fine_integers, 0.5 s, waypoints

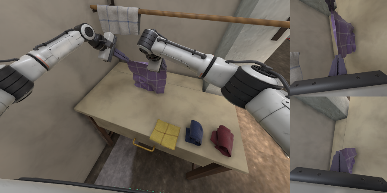R 677 -44 1012, 59 -30 -74, -73 20 -66, 2. L 739 181 1010, 52 -46 -72, -73 20 -65, 2. Base. Head 6 49. Camera 148 8 1358, 66 7 -75, 10 -100 0
67747,-4420,101152,-15636,21576,-9079,209,73918,18086,101021,-15407,22795,-10747,178,0,0,0,993,8502

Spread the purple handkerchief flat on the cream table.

65256,-3745,95551,-15583,21519,-9232,0,71304,18916,95445,-15319,22617,-10913,0,-44,0,-1,994,8493
